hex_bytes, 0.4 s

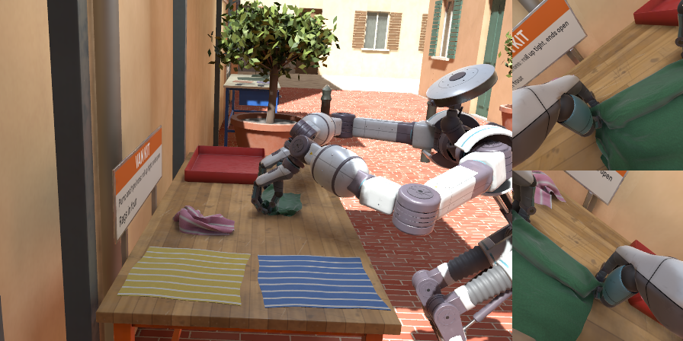R 86 589 1957, 0 100 0, -100 0 -4, 0, tips 20 52 151, 29 71 154, 6 64 151. L 65 589 1709, 0 100 -1, 100 0 -6, 0, tips 22 -52 151, 30 -71 154, 6 -66 151. Base. Camera 1459, 1 26 97, 100 -4 0

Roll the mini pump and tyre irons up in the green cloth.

80980876D800800800FFF80080080080080080080080080080A800777800800800FFF800800800800800800800800800800800800
